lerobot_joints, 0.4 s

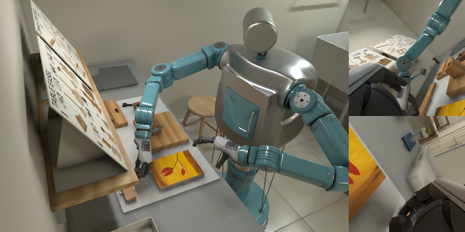R joints 85 16 -85 66 77 -44 -32, 643 -10 73, 34 -8 -94, 25 97 0, 29, tips 15 22 124, 22 67 125, 4 67 125. L joints 40 70 -37 129 103 -29 -30, 439 145 197, 26 -51 -82, -37 73 -57, 96, tips 15 12 123, 21 -106 124, 4 -106 125. Torso joints 263. Camera 957 651 895, -46 -65 -60, -84 55 5
{"right_j1.pos": 85.0, "right_j2.pos": 15.8, "right_j3.pos": -84.8, "right_j4.pos": 66.4, "right_j5.pos": 77.3, "right_j6.pos": -44.0, "right_j7.pos": -32.2, "right_grip.pos": 31, "right_thumb_x.pos": 15.4, "right_thumb_y.pos": 22.5, "right_thumb_z.pos": 124.1, "right_index_x.pos": 21.6, "right_index_y.pos": 66.8, "right_index_z.pos": 125.4, "right_middle_x.pos": 3.7, "right_middle_y.pos": 66.8, "right_middle_z.pos": 125.4, "left_j1.pos": 40.3, "left_j2.pos": 69.9, "left_j3.pos": -37.0, "left_j4.pos": 128.6, "left_j5.pos": 102.7, "left_j6.pos": -28.9, "left_j7.pos": -30.3, "left_grip.pos": 100, "left_thumb_x.pos": 15.2, "left_thumb_y.pos": 11.9, "left_thumb_z.pos": 123.1, "left_index_x.pos": 21.2, "left_index_y.pos": -105.6, "left_index_z.pos": 124.3, "left_middle_x.pos": 4.1, "left_middle_y.pos": -106.2, "left_middle_z.pos": 125.3, "t1.pos": 263.2}

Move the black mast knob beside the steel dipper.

{"right_j1.pos": 89.4, "right_j2.pos": 29.6, "right_j3.pos": -85.9, "right_j4.pos": 87.8, "right_j5.pos": 73.0, "right_j6.pos": -47.9, "right_j7.pos": -18.4, "right_grip.pos": 14, "right_thumb_x.pos": 17.5, "right_thumb_y.pos": 40.7, "right_thumb_z.pos": 120.0, "right_index_x.pos": 20.2, "right_index_y.pos": 54.9, "right_index_z.pos": 122.3, "right_middle_x.pos": 4.3, "right_middle_y.pos": 61.0, "right_middle_z.pos": 123.3, "left_j1.pos": 40.4, "left_j2.pos": 70.0, "left_j3.pos": -37.0, "left_j4.pos": 128.7, "left_j5.pos": 102.6, "left_j6.pos": -28.9, "left_j7.pos": -30.2, "left_grip.pos": 100, "left_thumb_x.pos": 15.1, "left_thumb_y.pos": 11.9, "left_thumb_z.pos": 123.1, "left_index_x.pos": 21.2, "left_index_y.pos": -105.6, "left_index_z.pos": 124.3, "left_middle_x.pos": 4.1, "left_middle_y.pos": -106.1, "left_middle_z.pos": 125.3, "t1.pos": 262.7}
